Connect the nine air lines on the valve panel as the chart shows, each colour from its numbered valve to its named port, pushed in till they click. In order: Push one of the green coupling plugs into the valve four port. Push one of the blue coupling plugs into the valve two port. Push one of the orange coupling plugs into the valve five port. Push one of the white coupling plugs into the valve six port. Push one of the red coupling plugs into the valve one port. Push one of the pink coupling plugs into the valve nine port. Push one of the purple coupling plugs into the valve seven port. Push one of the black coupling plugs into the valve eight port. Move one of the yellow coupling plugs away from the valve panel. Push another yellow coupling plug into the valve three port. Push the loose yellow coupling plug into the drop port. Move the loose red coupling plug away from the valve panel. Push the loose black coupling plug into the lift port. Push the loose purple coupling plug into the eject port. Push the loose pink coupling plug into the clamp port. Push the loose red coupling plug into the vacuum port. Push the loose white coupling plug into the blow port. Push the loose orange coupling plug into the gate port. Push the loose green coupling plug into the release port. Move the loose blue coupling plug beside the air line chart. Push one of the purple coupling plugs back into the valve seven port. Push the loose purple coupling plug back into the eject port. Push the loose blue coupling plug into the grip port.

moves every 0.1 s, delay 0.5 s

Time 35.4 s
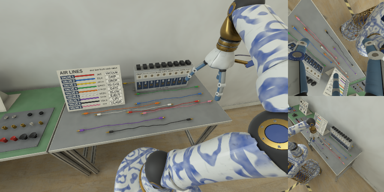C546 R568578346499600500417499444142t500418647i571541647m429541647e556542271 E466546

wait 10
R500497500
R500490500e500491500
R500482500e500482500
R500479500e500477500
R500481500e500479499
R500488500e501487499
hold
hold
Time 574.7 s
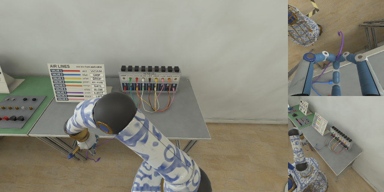C548 R428674311499600500448500585000t500491633i505505633m493504634e485556290 E500548

hold
hold
hold
hold
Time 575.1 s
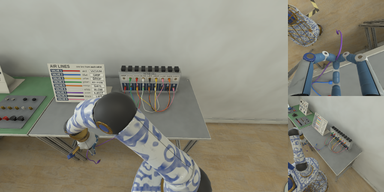C548 R428674311499600500448500585000t500491633i505505633m493504634e485556290 E500548

hold
hold
hold
hold
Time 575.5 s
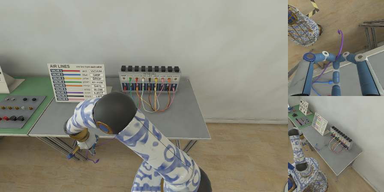C548 R428674311499600500448500585000t500491633i505505633m493504634e485556290 E500548

hold
hold
hold
R498491503500503500500
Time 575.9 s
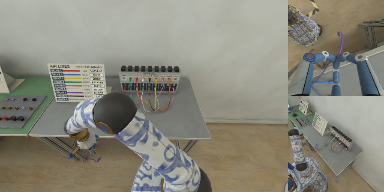C548 R428674311499600500448500585000t500491633i505505633m493504634e485556290 E500548

R496483506500506500500
R495478507500508500500
R495478507500508500500
R495478507500508499500
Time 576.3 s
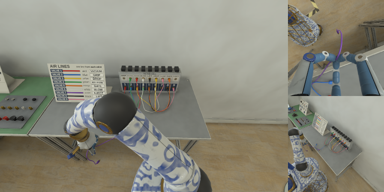C548 R428674311499600500448500585000t500491633i505505633m493504634e485556290 E500548

R495478507500508500500
R495478507500508500500
R495478507500508500500
R494478508500508500500
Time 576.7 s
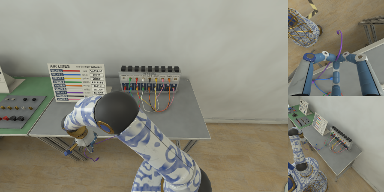C548 R427668313499600500454499589000t500491633i505505633m493504634e487555289 E500548

R495478508500508500500
R495478507500507500500
R495478507500507500500
R495480506500507499500
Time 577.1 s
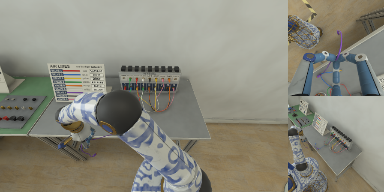C548 R425659316499600500465500594000t500491633i505505633m493504634e488553288 E500548

R496483506500506499500
R497490503500504500500
R499496501
hold
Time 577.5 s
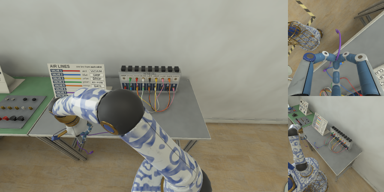C548 R423650319499600500475500597000t500491633i505505633m493504634e490552287 E500548

hold
hold
hold
hold
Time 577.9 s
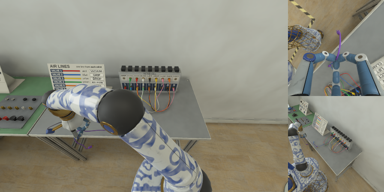C548 R421643321500600500484500599000t500491633i505505633m493504634e490552287 E500548

hold
hold
hold
hold
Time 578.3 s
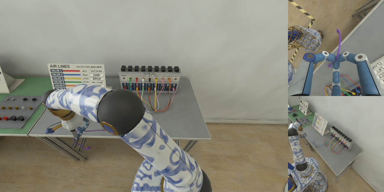C548 R421643321499600500484500599000t500491633i505505633m493504634e490552287 E500548

hold
hold
hold
hold
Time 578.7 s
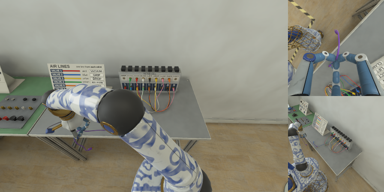C548 R421643321499600500484500599000t500491633i505505633m493504634e490552287 E500548

hold
hold
hold
hold
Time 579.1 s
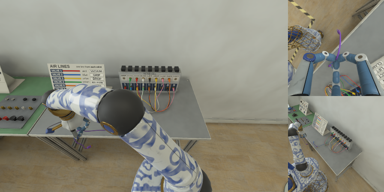C548 R421643321499600500484500599000t500491633i505505633m493504634e490552287 E500548

hold
hold
hold
hold
